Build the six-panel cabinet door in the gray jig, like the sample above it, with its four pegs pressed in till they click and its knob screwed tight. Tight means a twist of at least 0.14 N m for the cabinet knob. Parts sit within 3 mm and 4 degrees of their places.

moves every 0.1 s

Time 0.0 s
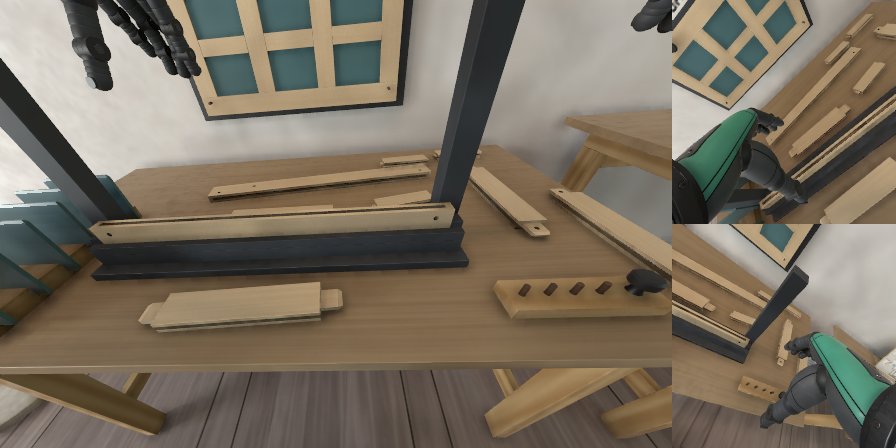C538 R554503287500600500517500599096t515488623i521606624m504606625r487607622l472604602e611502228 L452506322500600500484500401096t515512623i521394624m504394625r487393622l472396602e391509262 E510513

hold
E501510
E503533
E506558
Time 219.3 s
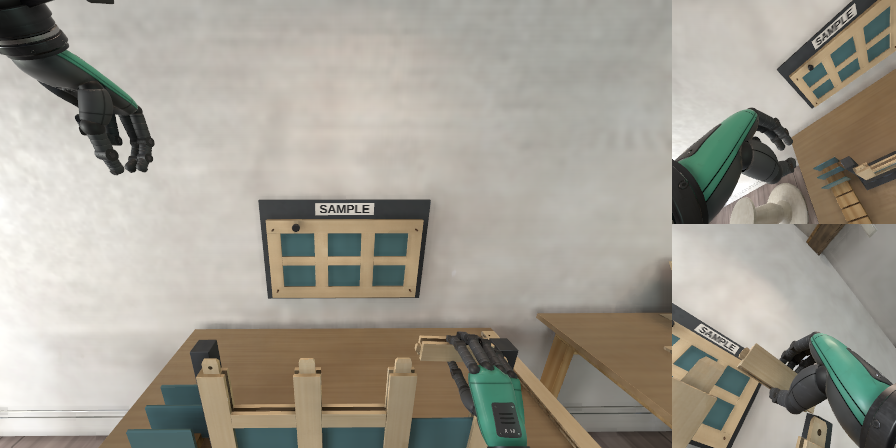C519 R558594338499515599499401515033t515521624i521569625m504569625r487569621l473567609e563617204 L422506338497600505503505400018t515470624i524437625m507437626r490460566l479461560e392528275 E500519

E500561
hold
hold
hold
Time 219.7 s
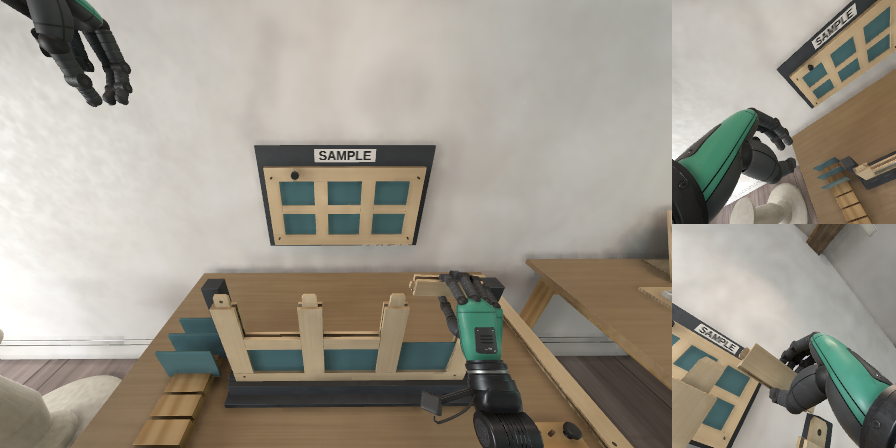C529 R558590338499515599499401515033t515521624i521569625m504569625r487569621l473567609e562613204 L423502338497600505503505400018t515470624i524437625m507437626r490460566l479461560e392524276 E500528

Rt500538486
hold
hold
R499503501502501498500
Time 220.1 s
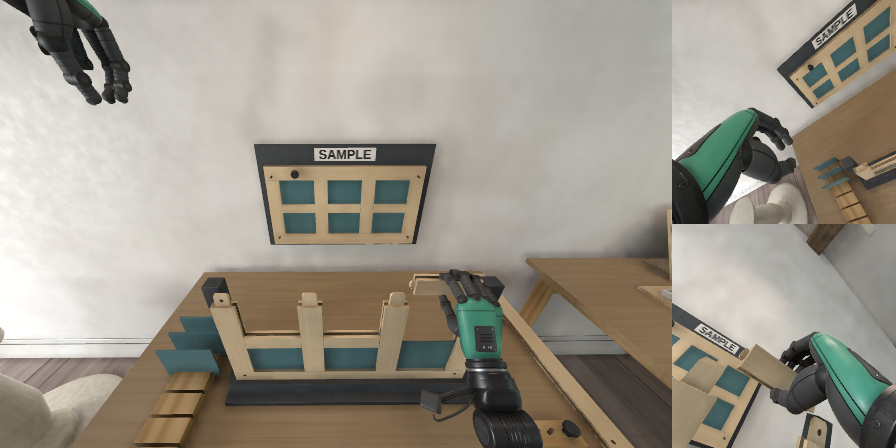C529 R558590338500514599499401514033t514521624i521569625m504570625r487570621l473567609e562613204 L423502338497600505503505400018t515470624i524437625m507437626r490460566l479461560e392524276 E500528

R498507501504502497500
R498512501503501500500
R499518500501500504500
R499517500500500504500
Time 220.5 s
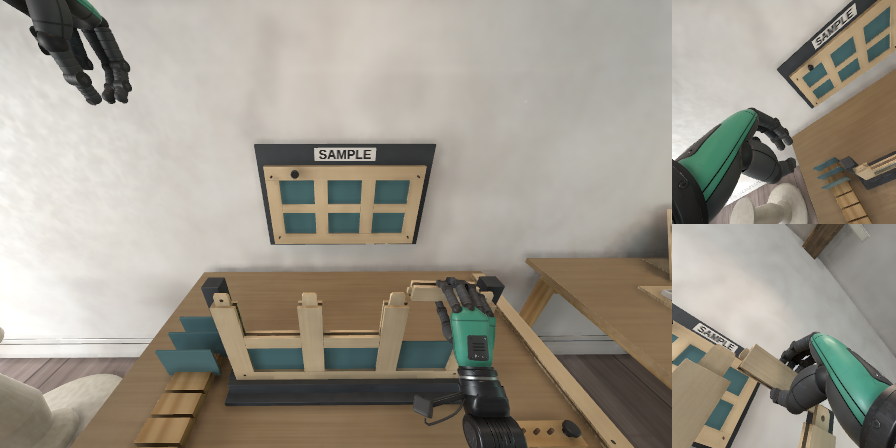C529 R557596338501511599501401511033t514521624i521569625m504570625r487570621l473567609e561614205 L423502338497600505503505400018t515470624i524437625m507437626r490460566l479461560e392524276 E500528

R500513500
R502508500
R503505500
R502505500499500497500
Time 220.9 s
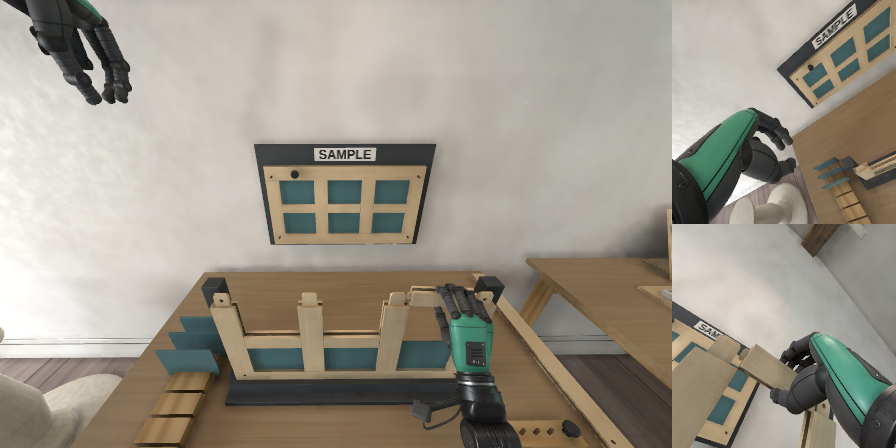C529 R558600338501511599501401511033t514521624i521569625m504570625r487570621l473567609e561614205 L423502338497600505503505400018t515470624i524437625m507437626r490460566l479461560e392524276 E500528

R500506500499500494500
R499508500500500495500
R499508500
R499506500
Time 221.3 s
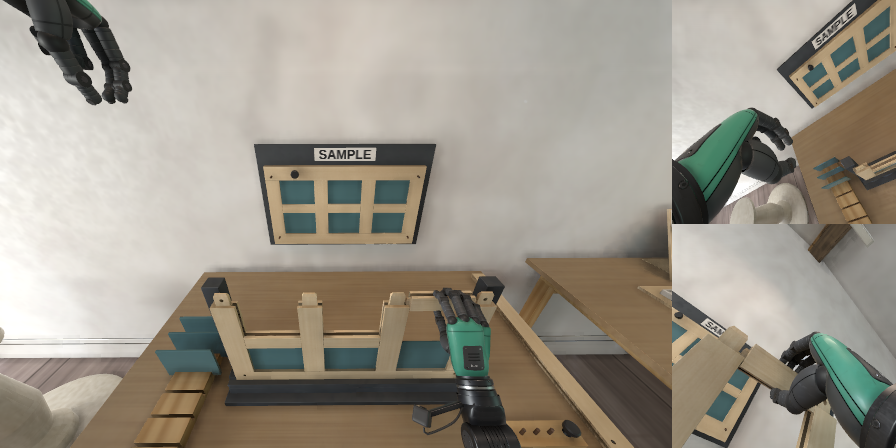C529 R558603338501511599495401511033t514521624i521569625m504570625r487570621l473567609e562614205 L423502338497600505503505400018t515470624i524437625m507437626r490460566l479461560e392524276 E500528

R499504500t502538486r501494499
R500502500e503500500
Re505500500
R500500500
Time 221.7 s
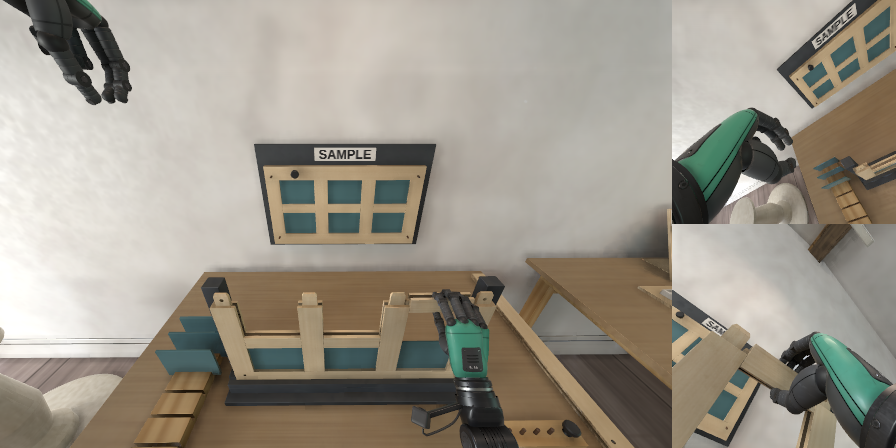C529 R557604338502511599495401511033t514521624i521569625m504570625r487570621l473567609e563614205 L423502338497600505503505400018t515470624i524437625m507437626r490460566l479461560e392524276 E500528

hold
hold
R500507500498500500500t501531490i499484495m500492497r501495499e506499500
R500517500497500500500t500523494i500489497m500495499r500496499e510498500
R500526499495500500500t499517496i500492498m500496499r500497499e513498500
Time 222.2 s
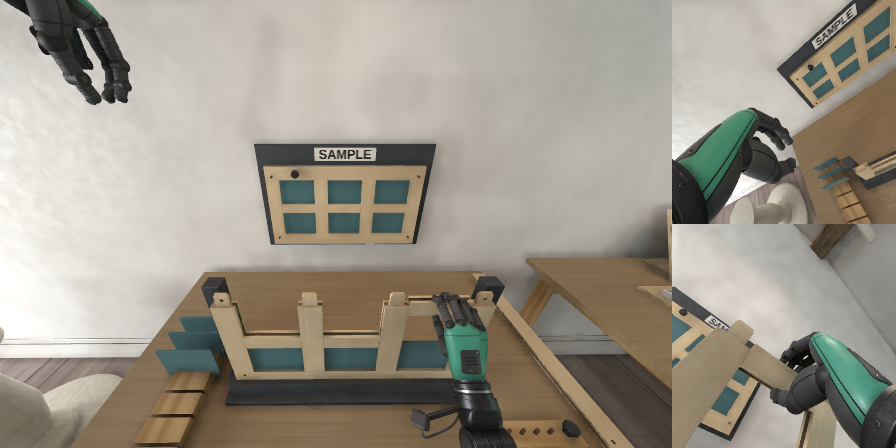C529 R557608338502514599495401514033t514521624i521569625m504570625r488570621l473567609e566614205 L423502338497600505503505400018t515470624i524437625m507437626r490460566l479461560e392524276 E500528

R500531499494500501500t499513498i500494499m500497500e515498501
R500533499493500501500t499510498i500495499m500498500e513499502
R500532500493500500500t499509498i500496499r501498499e506500503
R500529500495500500500t500508499i500497500m500499500r500499500e501501503
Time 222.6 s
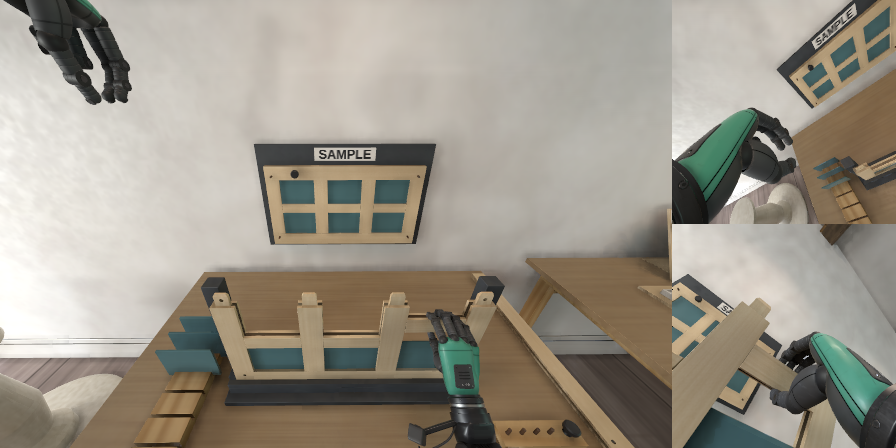C529 R557622338502523597496403523035t514520624i521570625m504570626r487570621l473567609e570613206 L423502338497600505503505400018t515470624i524437625m507437626r490460566l479461560e392524276 E500528

R500524500496500500500t500507499e500501504
R500519500t500505499i500496499m500498499r500499500
R500516500499500500500r500499500
R500514500501500500500t502504499i500496499
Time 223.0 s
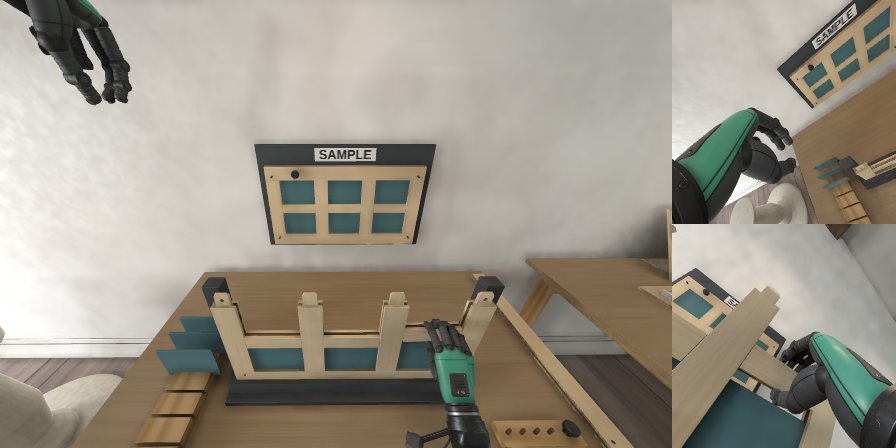C529 R558630338502525597496403525036t514520624i522571626m504571626r487572621l473567609e571614208 L423502338497600505503505400018t515470624i524437625m507437626r490460566l479461560e392524276 E500528

R500511500503500500500
R500509500505500500500
R500509500506500500500t500505500
R500508500504500500500
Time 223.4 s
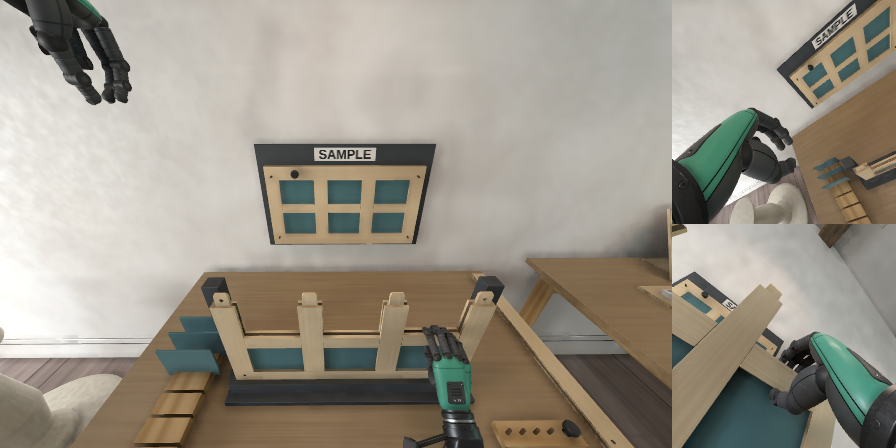C529 R557634338502518598496402518036t515520624i522571626m504571625r487572622l473567609e570615212 L423502338497600505503505400018t515470624i524437625m507437626r490460566l479461560e392524276 E500528

R500505500503500500500
hold
hold
hold
R500500500
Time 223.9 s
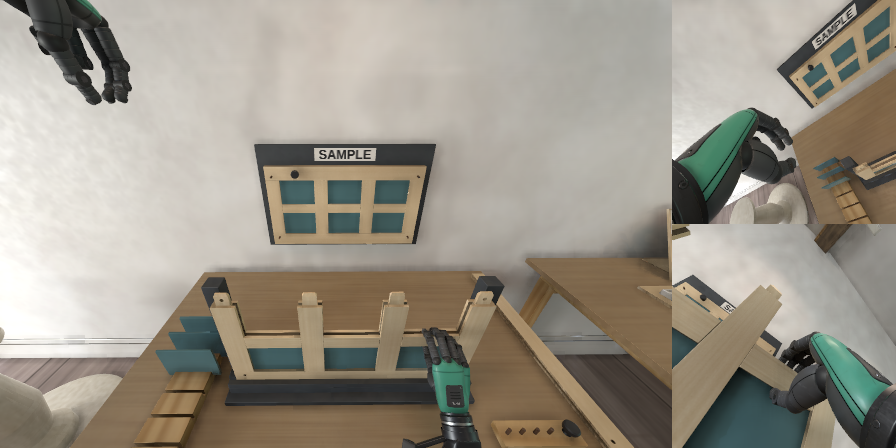C529 R557635338502516599496401516036t514521624i522572626m504572626r487572622l473567609e570615213 L423502338497600505503505400018t515470624i524437625m507437626r490460566l479461560e392524276 E500528

hold
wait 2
R500500500500500500500
hold
hold
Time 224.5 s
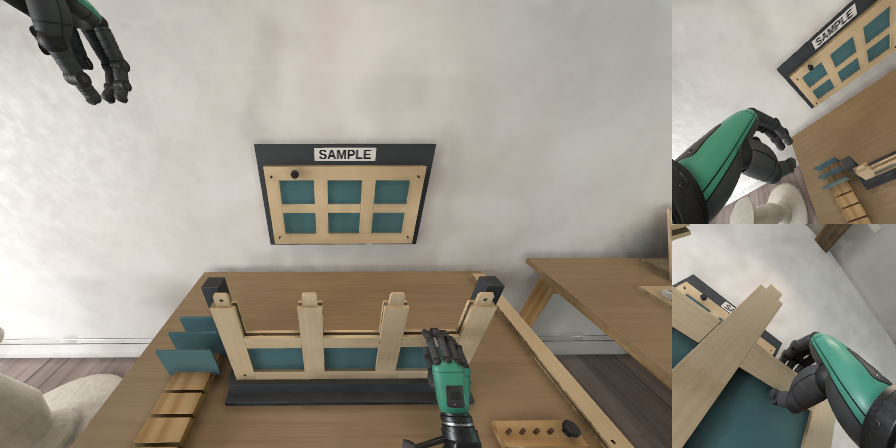C529 R557636337502516599496401516036t514520625i522571626m504572626r487572622l473567609e570615213 L423502338497600505503505400018t515470624i524437625m507437626r490460566l479461560e392524276 E500528

hold
Rt501503500i499497500m500498500
Rt500501500i500499500m500499500r500499500
Rt500499500i500501500m500501500r500501500l500501500
Rt500499500i500502500m500502500r500502500l500502500
Rt500498500i500502500m500503500r500503500l500503500
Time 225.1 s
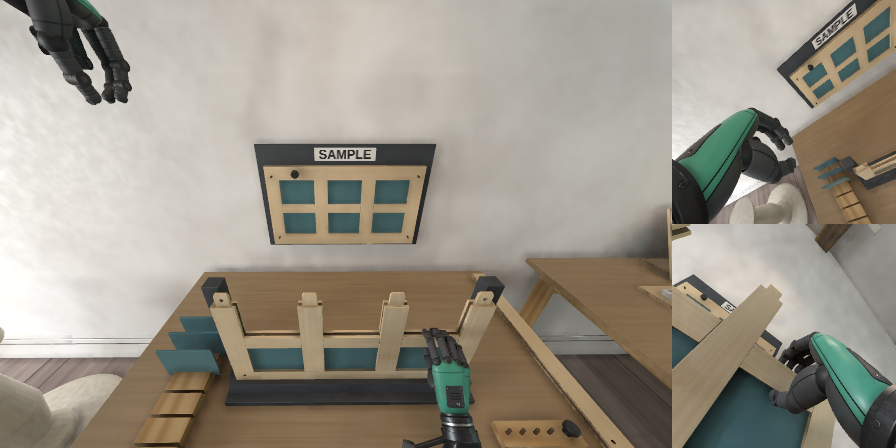C529 R557636337502516599496401516040t514518625i522573626m504573626r487573622l473568609e570615213 L423502338497600505503505400018t515470624i524437625m507437626r490460566l479461560e392524276 E500528

Rt500498500i500503500m500503500r500503500l500503500
Rt500494500i500507500m500506500r500506500l500508500
Rt500494499l500511500
Rt501497499r500504500l500510500
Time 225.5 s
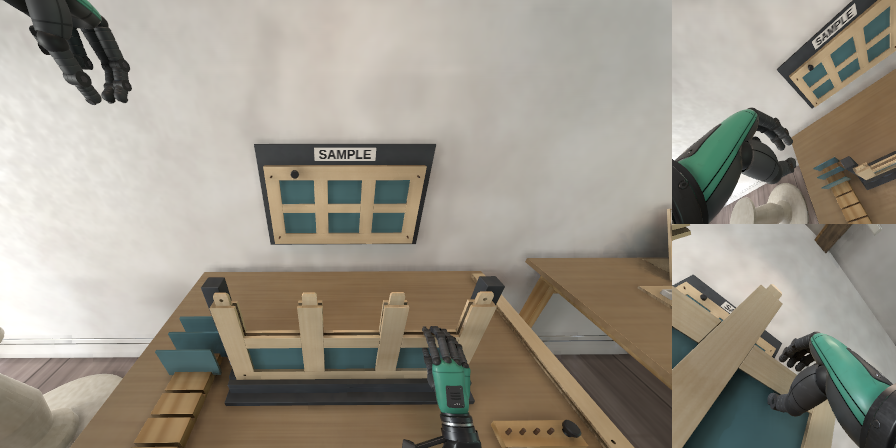C529 R557636337502516599496401516052t514513624i522579626m504579626r487579622l473578609e570615213 L423502338497600505503505400018t515470624i524437625m507437626r490460566l479461560e392524276 E500528

Rt501500500l500506500
R500500499 L500502501t500504500i500497500m500497500
R500500493m500500499 L498510507501501501500i500496500m500496500e494502494
R501501486 L495520512501502501500e489508490
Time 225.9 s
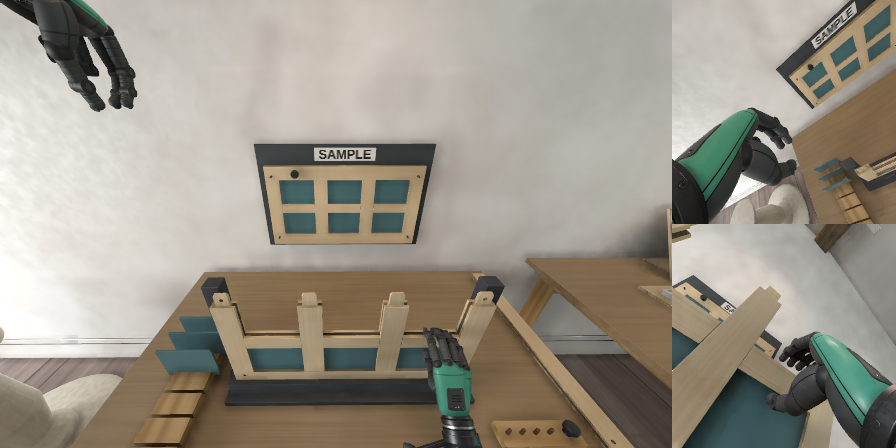C529 R557636335502516599496401516051t515513625i522580626m504579625r487580622l473582609e570615212 L422505340496600506501506400024t515473624i524434625m507434626r490460566l479461560e391524274 E500528

R505500477499499500500 L489533514501502501500e485517488
R512498472498496500500i499500499 L483543515
R523497473495492499500 L480546515
R530496478493490498500 L480546514
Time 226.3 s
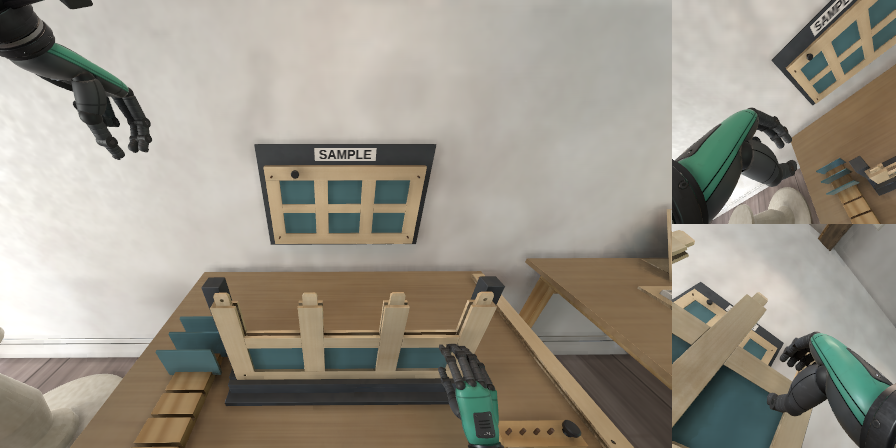C529 R565635324494522597493403521051t515513625i521580625m504580625r487580622l473582609e578609202 L415523347496600506500506400026t515473624i524433625m507433626r490460566l479461560e385534269 E500528

R525496485495492499500 L481546513
R516497491497495500500 L481546512499499500500
R507499496 L479546512
L478547512499499499500
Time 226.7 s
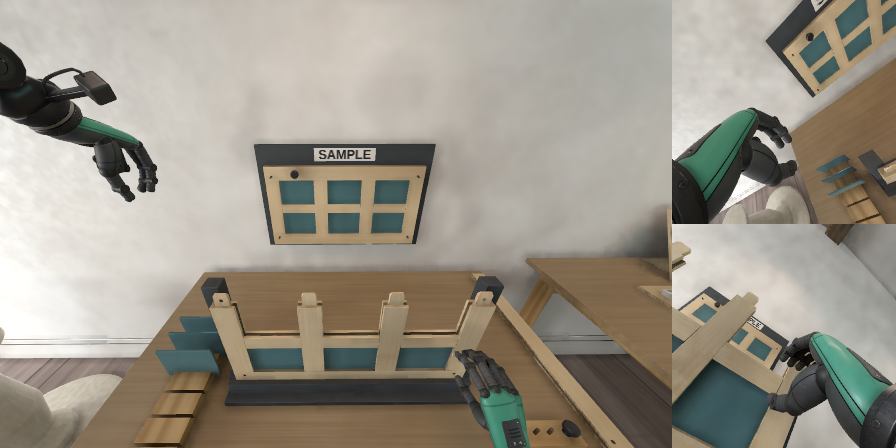C529 R570634321487526596491404525051t515513625i521580625m504580625r487580622l473582609e588603199 L406544352496600505501505400026t515473624i524433625m507433626r490460566l479461560e379542261 E500528

L479547512
L480546512
L481546511500499500500
L482547511499499500500
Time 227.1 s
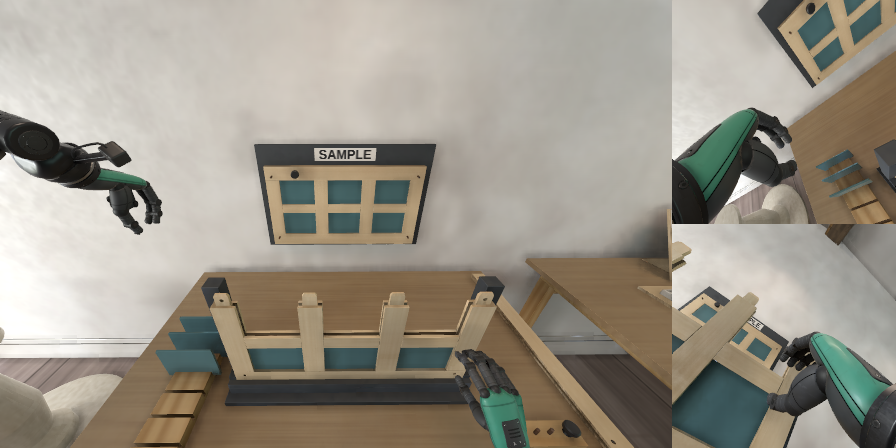C529 R570634321488526596491404525051t515513625i521580625m504580625r487580622l473582609e588603199 L397565357497600504502504400026t515473624i524433625m507433626r490460566l479461560e377546255 E500528

L483547512499499499500
L483548512
L485549511500499500500
L487549511
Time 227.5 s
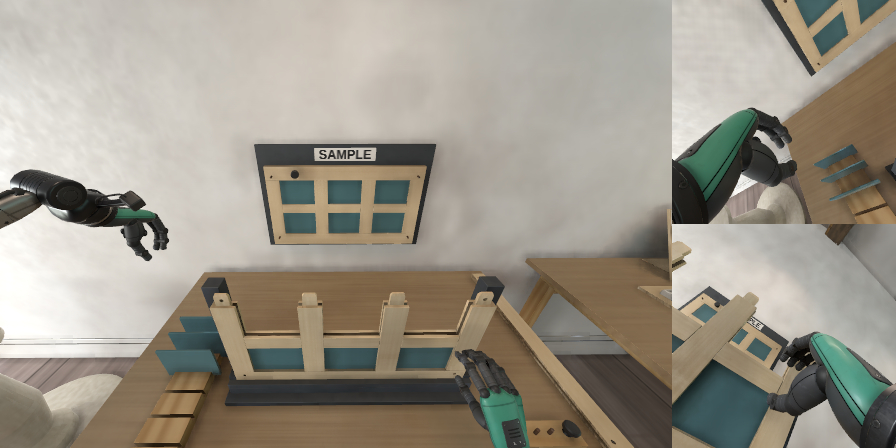C529 R570634321488526596491404525051t515513625i521580625m504580625r487580622l473582609e588603199 L391583362498600502503503400026t515473624i524433625m507433626r490460566l479461560e376550254 E500528

L489549512499500500500
L491549511
L495550511500501500500e505511510
L497551511500501500500e506510510
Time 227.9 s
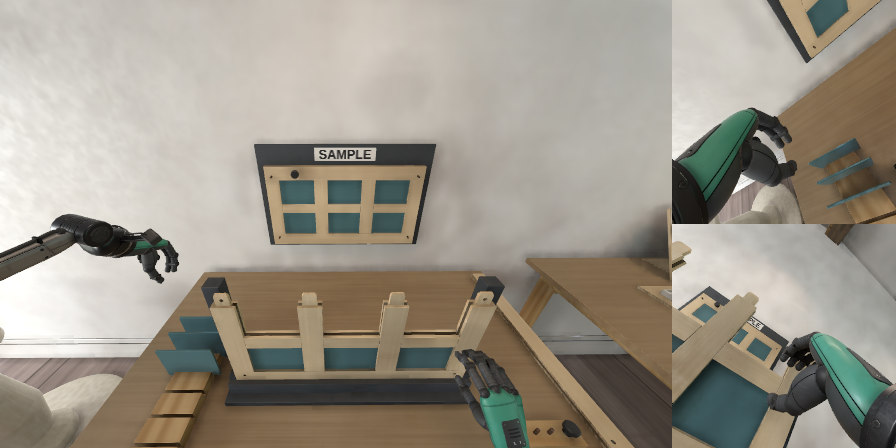C529 R570634321488526596491404525051t515513625i521580625m504580625r487580622l473582609e588603199 L387608367498600501502501400026t515473624i524433625m507433626r490460566l479461560e378556257 E500528

L501550511500501499500e509516514
L505550510500501499500e510517514
L508550510500502500500e512519515
L510549510500502500500e515521516
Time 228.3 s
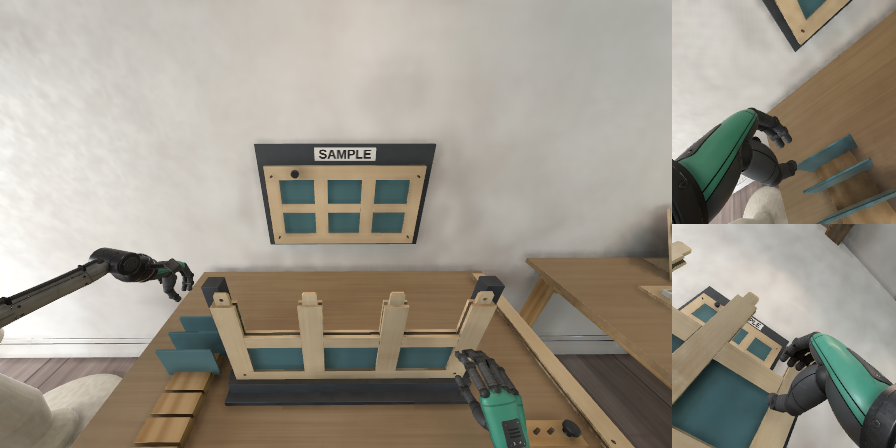C529 R570634321488526596491404525051t515513625i521580625m504580625r487580622l473582609e588603198 L389630371499600500499500400026t515473624i524433625m507433626r490460566l479461560e383563264 E500528

L509545509500502500500e516519515
L508541508
L506538505500501500500
L504532504
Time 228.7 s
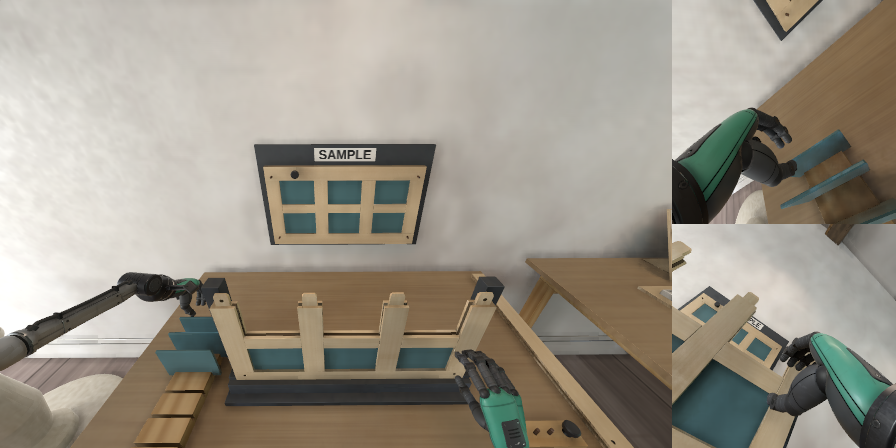C529 R570635321488526596491404525051t515513625i521580625m504580625r487580622l473582609e588603199 L392649374499600499497499400026t515473624i524433625m507433626r490460566l479461560e390571270 E500528

L502523502
L501514501
L500506500
hold
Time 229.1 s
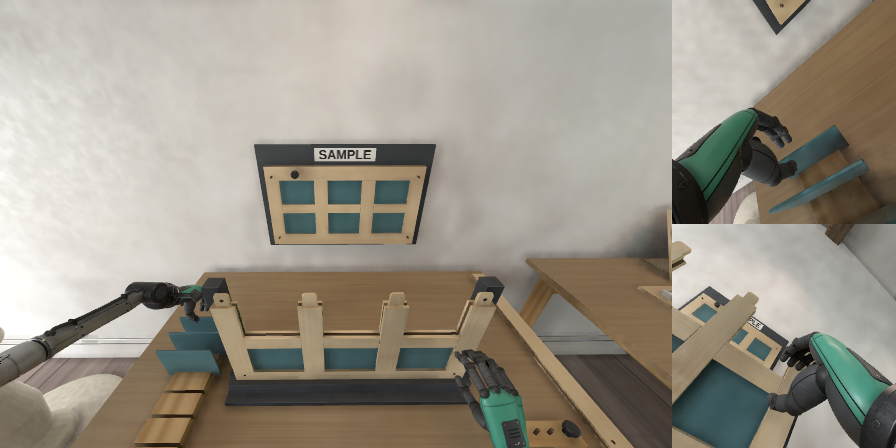C529 R570635321488526596491404525051t515513625i521580625m504580625r487580622l473582609e588603199 L392654374499600499497499400026t515473624i524433625m507433626r490460566l479461560e393575272 E500528

L500500500
hold
L501501500
L503508501500501499500
L505516501t500496500i500502500m500504500
